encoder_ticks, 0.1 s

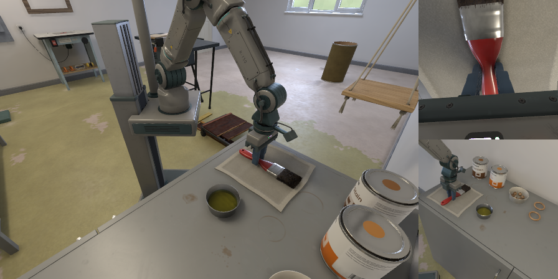R joints 51 35 8 107 -7 39 6, 408 -351 19, 0 0 -100, -71 -71 0, 23. Torso joints 498. Camera 263 -846 460, -4 81 -59, 100 4 -1
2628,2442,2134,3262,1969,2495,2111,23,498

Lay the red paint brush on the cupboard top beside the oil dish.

2636,2421,2136,3262,1973,2516,2102,0,499
